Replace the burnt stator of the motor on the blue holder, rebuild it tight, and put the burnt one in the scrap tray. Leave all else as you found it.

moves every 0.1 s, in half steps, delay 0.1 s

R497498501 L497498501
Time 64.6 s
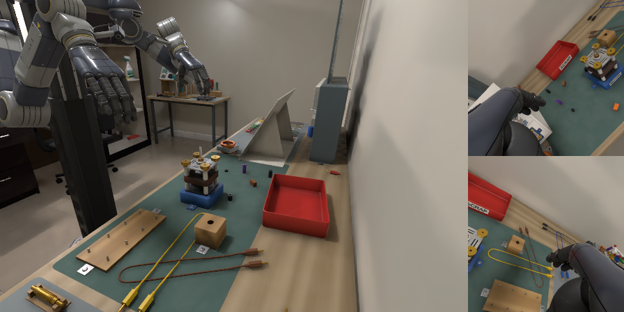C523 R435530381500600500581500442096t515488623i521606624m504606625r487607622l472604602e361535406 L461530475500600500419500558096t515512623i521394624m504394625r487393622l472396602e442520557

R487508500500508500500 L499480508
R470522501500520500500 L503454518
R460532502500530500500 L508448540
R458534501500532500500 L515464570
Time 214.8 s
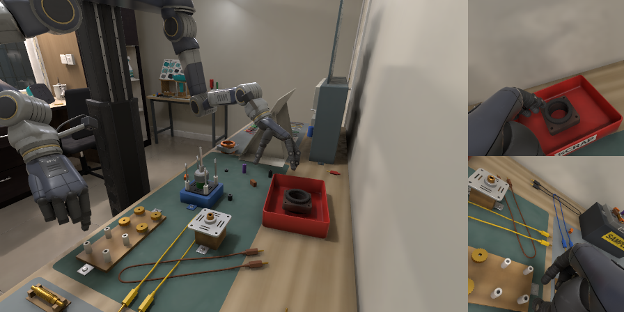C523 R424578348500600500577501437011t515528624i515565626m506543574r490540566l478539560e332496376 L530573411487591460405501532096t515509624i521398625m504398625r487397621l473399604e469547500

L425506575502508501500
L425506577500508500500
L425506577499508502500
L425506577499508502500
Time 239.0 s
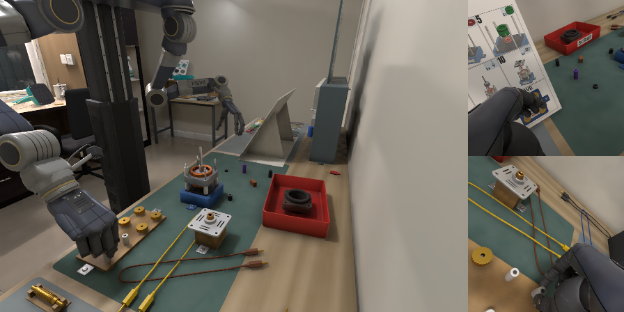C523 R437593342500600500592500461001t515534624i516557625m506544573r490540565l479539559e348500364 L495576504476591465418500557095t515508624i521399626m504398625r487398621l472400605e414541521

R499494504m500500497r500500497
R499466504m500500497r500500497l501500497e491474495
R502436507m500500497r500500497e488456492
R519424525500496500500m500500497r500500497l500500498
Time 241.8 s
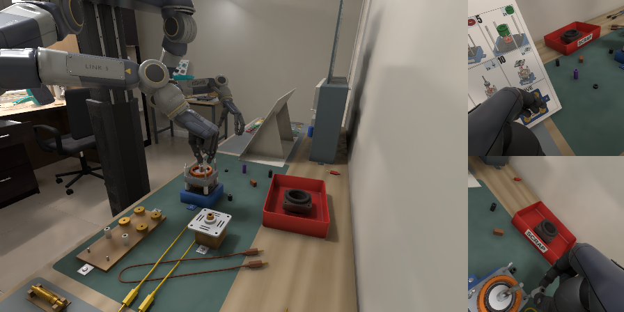C523 R483565396501600500600499495001t516535624i516557625m506546563r490543556l478542551e390505355 L495576504476591465418500557095t515508624i521399626m504398625r487398621l472400605e414541521

R497540501e502514507
R499532502e503510505
R500518500e501508504
Re499504502
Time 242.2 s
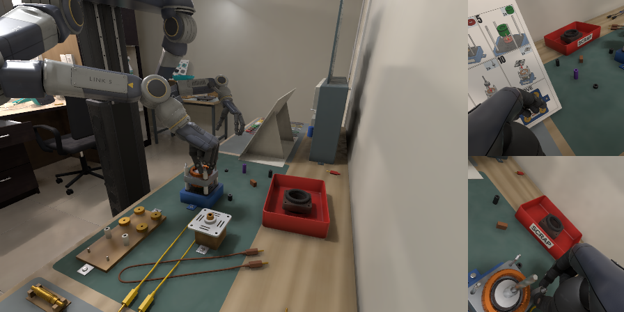C523 R482573396500600500600500495001t516535624i516557625m506546563r490543556l478542551e390509356 L495576504476591465418500557095t515508624i521399626m504398625r487398621l472400605e414541521

R497500501
hold
Rt501508497i501492497
Rt500503499i500497499
Rt500499500i500501500
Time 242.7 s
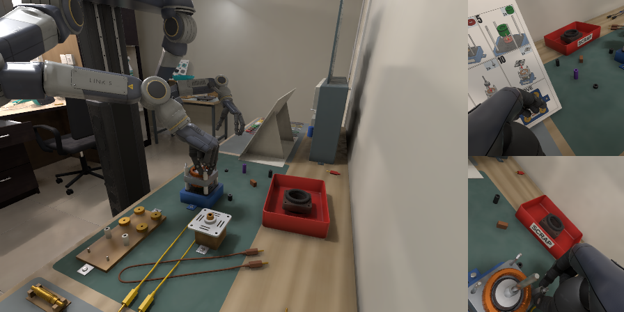C523 R482573396501600500600499495001t516535624i516557625m506546563r490543556l478542551e389510356 L495576504476591465418500557095t515508624i521399626m504398625r487398621l472400605e414541521

Rt500498500i500502500
R499492502t501497500i500503500
R500460500t501496500i500504500
R492430498t500495500i499506500m500498504r500500503l500498504
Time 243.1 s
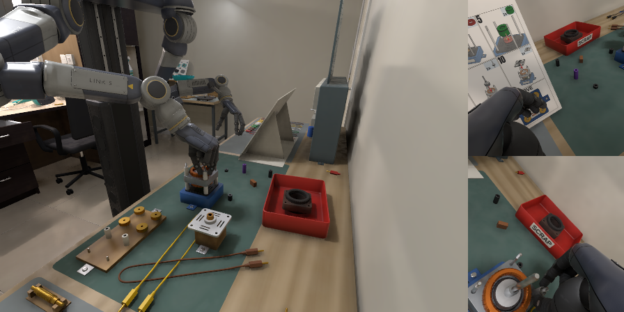C523 R482573396500600500600500495005t516532624i516559625m506546563r490543556l478542551e389509356 L495576504476591465418500557095t515508624i521399626m504398625r487398621l472400605e414541521

R464442480495504503500t499497500m500499504r500499504l500499503
R433474459489508503500m500500505r500498507l501498506e438472490
R416496448489510503500m500500503l501500503e416476498
R414508447489510503500m500498505r500500503l500500503e410480507
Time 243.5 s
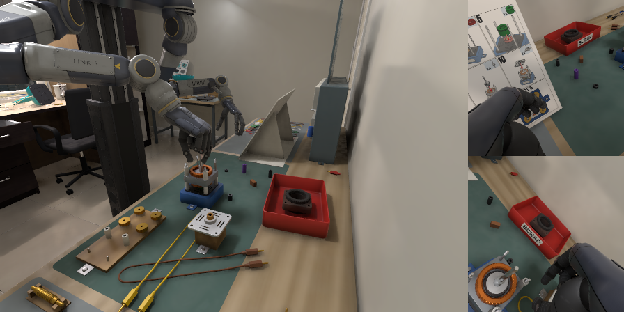C523 R475562391499600496600500492011t515528624i515565626m506544567r490541561l478540555e382503353 L495576504476590465418500557095t515508624i521399626m504398625r487398621l472400605e414541521

R417520450484510503500m500498504r500500502l500500502
R421532451482512505500m500499504r500500502
R423538452484514505500
R423538452484512503500m500501502r500499501l501500501
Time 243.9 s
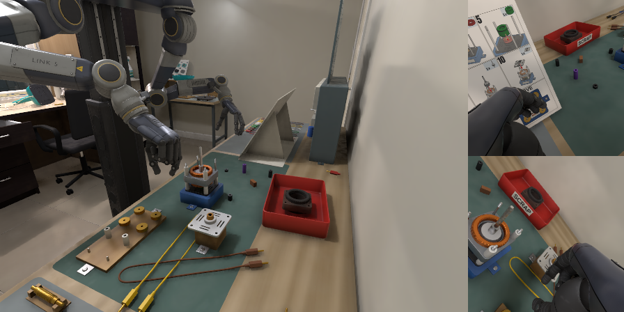C523 R457566379497599485599501483011t515528624i515565626m507542572r490541565l478540558e363501357 L494576504476591465418500557095t515508624i521399626m504398625r487398621l472400605e414541521

R423538452484512503500e429498536
R422540454484512503500
R426540455484512505500
R433542459484512503500
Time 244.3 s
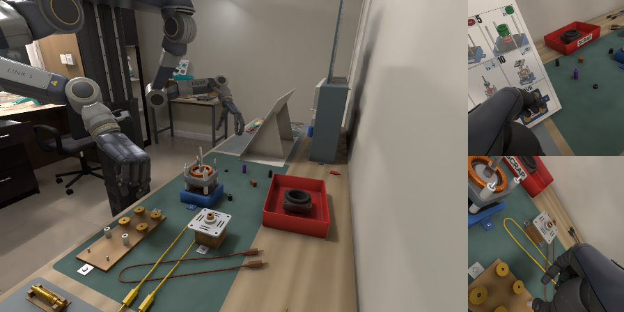C523 R441575367493596474597500474011t515528624i515565626m507543574r490540566l479540559e347502365 L495576504476591465418500557095t515508624i521399626m504398625r487398621l472400605e414541521

R451552469491508503500
R468560481
R486558491
R494548498
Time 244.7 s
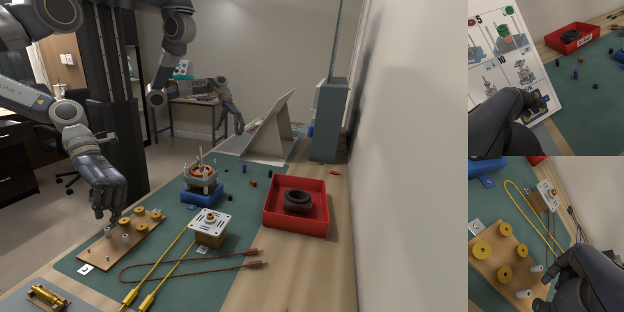C523 R429588360489594468595500469011t515528624i515565626m507543574r490540566l479540559e339507375 L494576504476591465418500557095t515508624i521399626m504398625r487398621l472400605e414541521

R499526502
hold
hold
hold
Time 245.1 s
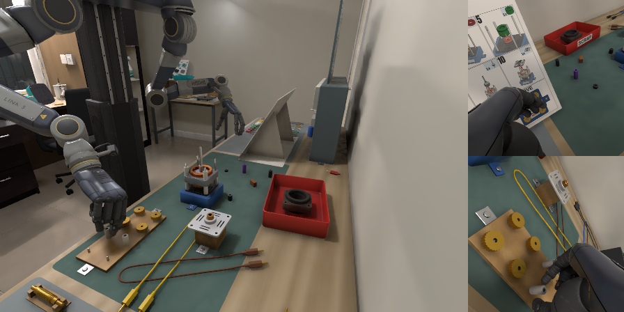C523 R429593360489594468595500469011t515528624i515565626m507543574r490540566l479540559e339510376 L495576504476591465418500557095t515508624i521399626m504398625r487398621l472400605e414541521

Rt500505500i500495500
R502498501
Ri501494500
Rt500504500i501494500
Rt500504500i501494500
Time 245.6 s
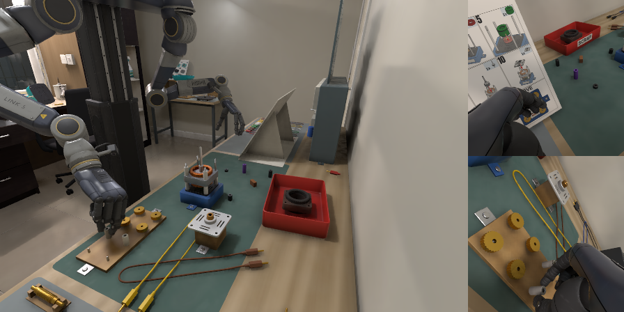C523 R429593359489594468595500469004t515533624i516560626m507543574r490540566l479540559e340510376 L495576504476591465418500557095t515508624i521399626m504398625r487398621l472400605e414541521

Rt500502500
Rt500503499i500495498
Rt501508497i501491496m500500498r500501498l500500498
Rt501512496i502489495m500500497r500500497
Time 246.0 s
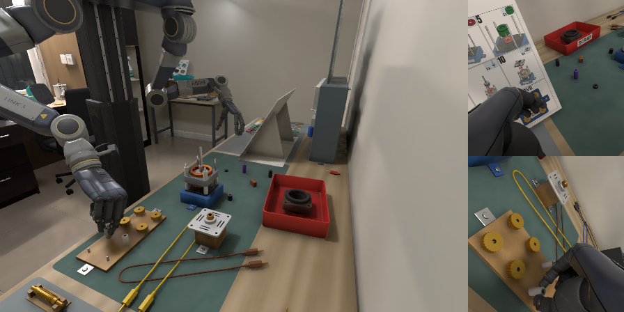C523 R429593359489594468595500469002t515533625i516557626m507543574r490540566l479540559e340510376 L495576504476591465418500557095t515508624i521399626m504398625r487398621l472400605e414541521

R499494502i502490496m500500497r500500497l501500497
R499470502i502490497m500500497r500500497
R503440505m500500497r500500497l501501498
R517424518500502500500t502511497m500500497r500500497l500500498e506468475
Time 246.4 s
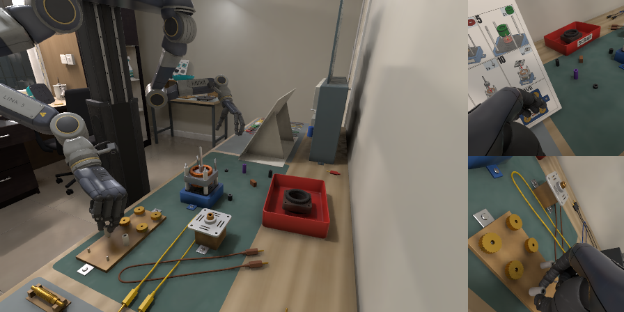C523 R429590359489594468595500469000t515534624i516556625m507543570r490540562l479540556e339508375 L495576504476591465418500557095t515508624i521399626m504398625r487398621l472400605e414541521

R536424531500506500500e524490472
R553434544498508499500i501489496m500500497r500501497l500500498e547524473
R564444554498508499500
R568448558500510500500t503511497m500500497r500501498l500501498
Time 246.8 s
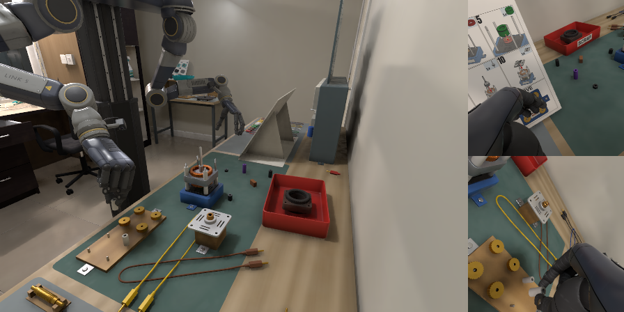C523 R436575365488594468594500465000t514535624i516556626m507543567r490540559l479540554e344506369 L494576504476591465418500557095t515508624i521399626m504398625r487398621l472400605e414541521

R568450558500510500500
R567450559499508502500m500501498r500501498
R567450559499508502500
R567452559500510500500m500501499r500501499l500501499e629550512
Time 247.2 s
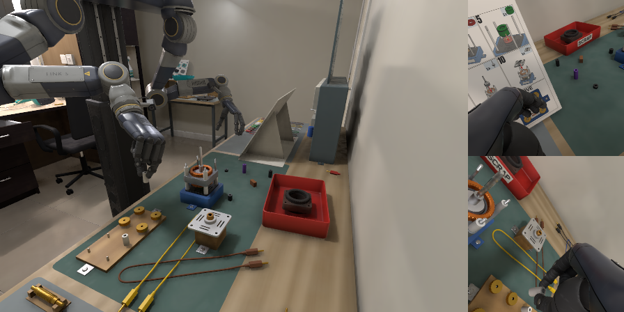C523 R451563378486594469591500459000t515535624i516556625m507544564r490541557l478541552e365521367 L495576504476591465418500557095t515508624i521399626m504398625r487398621l472400605e414541521

R568454558498512499500e634536516
R567458559498510499500e636522521
R570464563500508500500e632508526
R573474566500508500500e627496530
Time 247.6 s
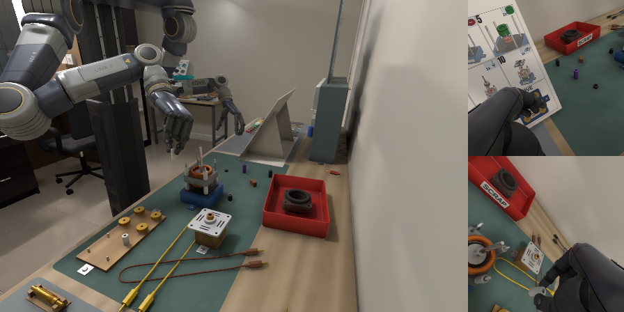C523 R466553391484594470588500452001t515535624i516556625m507545563r490542556l478542551e393529371 L495576504476591465418500557095t515508624i521399626m504398625r487398621l472400605e414541521

R575486566498508499500e618488538
R575498566498508499500e605486545
R570508563501508498500e588484547
R545528544501504498500
